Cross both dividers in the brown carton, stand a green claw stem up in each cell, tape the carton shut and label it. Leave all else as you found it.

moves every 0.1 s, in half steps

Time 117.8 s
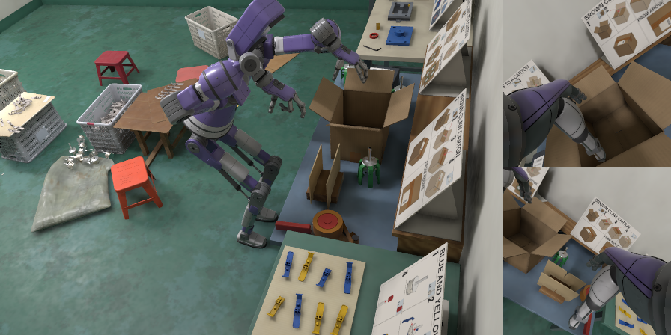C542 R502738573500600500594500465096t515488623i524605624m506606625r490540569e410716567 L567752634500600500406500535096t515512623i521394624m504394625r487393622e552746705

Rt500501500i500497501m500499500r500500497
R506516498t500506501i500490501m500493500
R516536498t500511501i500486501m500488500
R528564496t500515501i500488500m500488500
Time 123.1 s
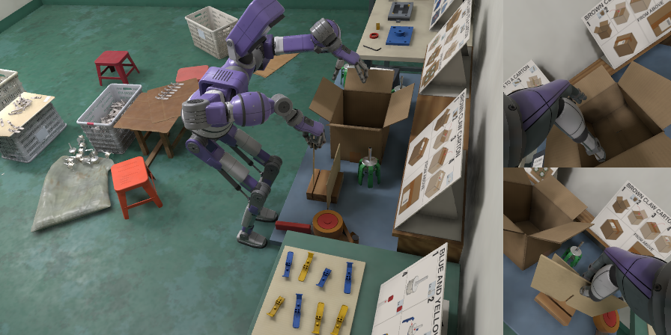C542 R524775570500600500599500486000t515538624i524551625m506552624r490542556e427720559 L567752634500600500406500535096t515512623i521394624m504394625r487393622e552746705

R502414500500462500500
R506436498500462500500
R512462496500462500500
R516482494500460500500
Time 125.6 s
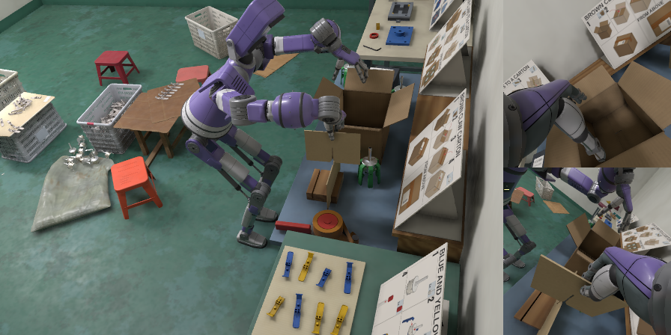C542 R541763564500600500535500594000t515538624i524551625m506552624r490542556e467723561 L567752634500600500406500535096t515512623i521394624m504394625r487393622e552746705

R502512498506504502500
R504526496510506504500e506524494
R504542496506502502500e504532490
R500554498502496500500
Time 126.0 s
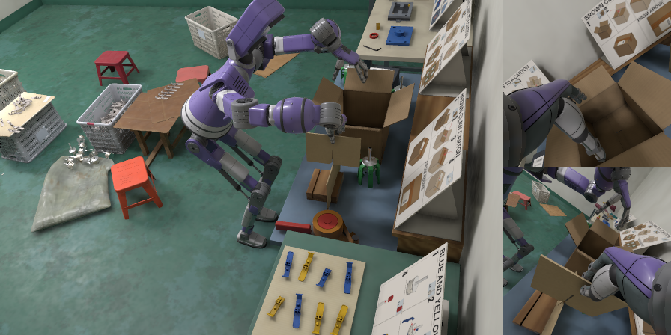C542 R542768563499600505537496593000t515538624i524551625m506552624r490542556e468727560 L567752634500600500406500535096t515512623i521394624m504394625r487393622e552746705

R498560500500494500500
R500562500500494500500
R502554500500494500500
R500546500
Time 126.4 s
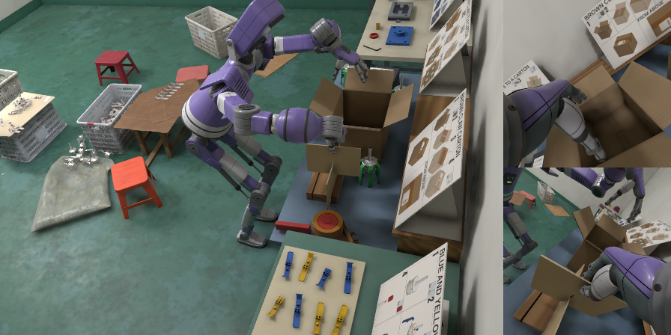C542 R541781563498600505533496594000t515538624i524551625m506552624r490542556e469732559 L567752634500600500406500535096t515512623i521394624m504394625r487393622e552746705

R500542500
R500540500
R500538500
R500536500
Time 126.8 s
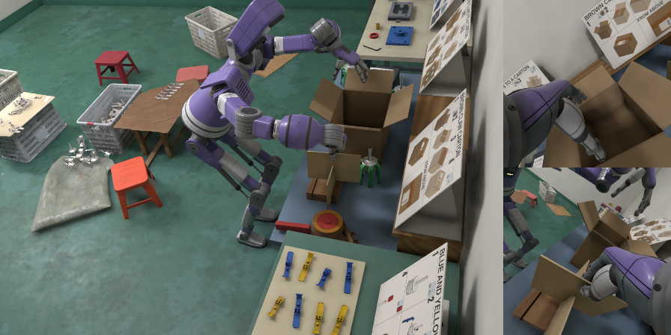C542 R542788563498600505532496595000t515538624i524551625m506552624r490542556e469735558 L567752634500600500406500535096t515512623i521394624m504394625r487393622e552746705

R498532500
R500528500
hold
R500504500
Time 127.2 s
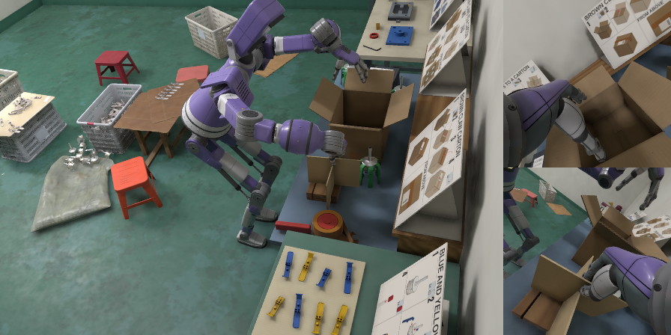C542 R541795563498600505532496595000t515538624i523551625m506552624r490542556e469737558 L567752634500600500406500535096t515512623i521394624m504394625r487393622e552746705

hold
hold
Rt502510497i499494498m500496498r500501500
Rt500502499i500499499m500499499r500501500
Rt500499500i500501500m500501500r500499500
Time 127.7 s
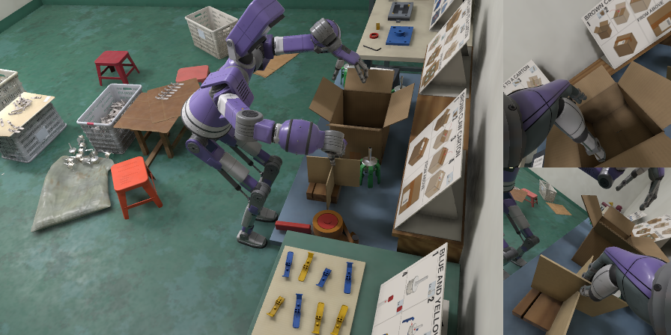C542 R541794563498600505532496595000t515538624i524552626m506553625r490543556e469737557 L567752634500600500406500535096t515512623i521394624m504394625r487393622e552746705

Rt500498500i499502500m500501500r500499500
Rt500498500i500502500m500502500
Rt500497500i500502500m500502500
Rt500491501i501510500m500508500r500499502
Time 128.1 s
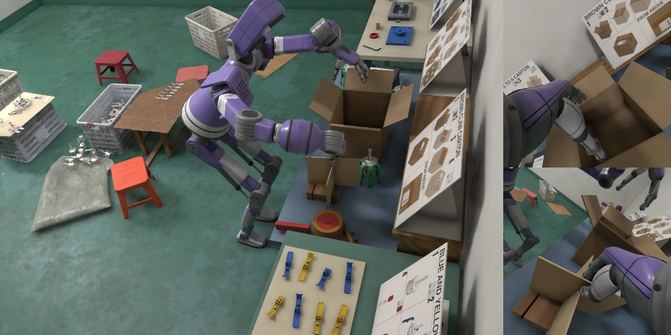C542 R541795563498600505532496595002t515538623i524554625m506555625r490542556e469737557 L567752634500600500406500535096t515512623i521394624m504394625r487393622e552746705

Rt500485501i500513500m500511500r500499505
Rt499484501r500499505
Rt499485501m500505501r500499506
Rt499489500i500501500r500500505
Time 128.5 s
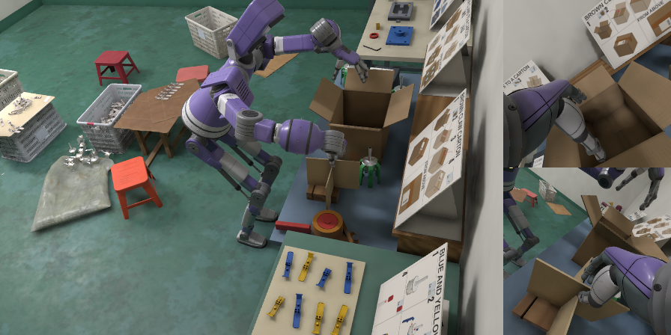C542 R541794564498600505532496595023t515527624i524566625m506566625r490541561e469737557 L567752634500600500406500535096t515512623i521394624m504394625r487393622e552746705

Rt500491500r500500504
hold
Rt501505500i500497499m500497499
Rt501514499i499495499m500494498r500500498
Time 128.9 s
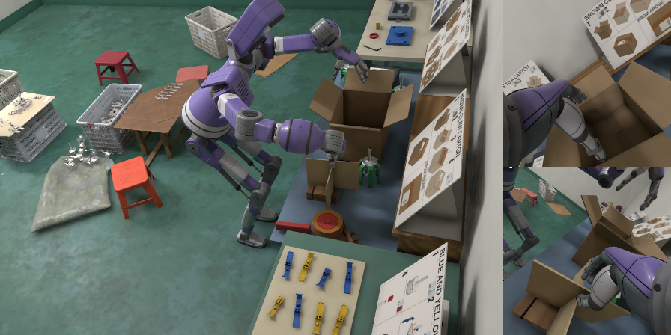C542 R541794564498600505532496595028t515523623i524566625m506566625r490540565e469737558 L567752634500600500406500535096t515512623i521394624m504394625r487393622e552746705

Rt501519497i499492498m500492497r500500497
hold
R500494502t500507498r500500497
R500476502t499490503i501507502m500508503r500500503
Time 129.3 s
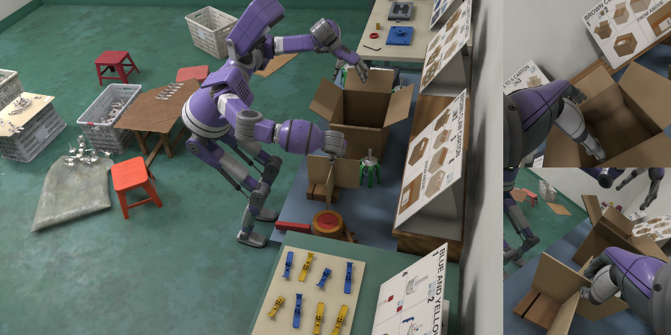C542 R541794563498600505533496594005t516538621i523559623m506558623r490540562e469737557 L567752634500600500406500535096t515512623i521394624m504394625r487393622e552746705

R500458500500502500500t499486504i501509502m500508503
R500458498500512500500t499489503i501507502
R500476498500512500500t500497500i500502500
R500492498500506500500
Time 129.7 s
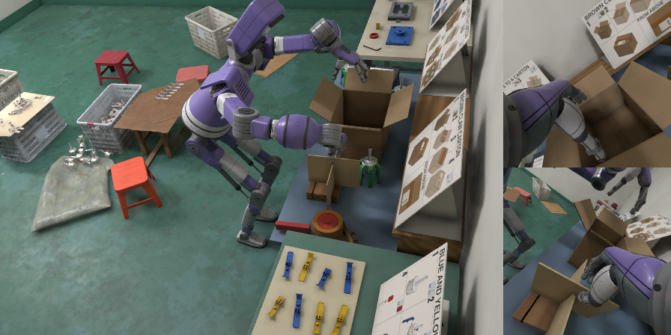C542 R541787563499600505538496593025t515526625i524567626m506566625r490540566e467734557 L567752634500600500406500535096t515512623i521394624m504394625r487393622e552746705

hold
hold
hold
Li501500500r500513502
Li502500500m501500500r500540494
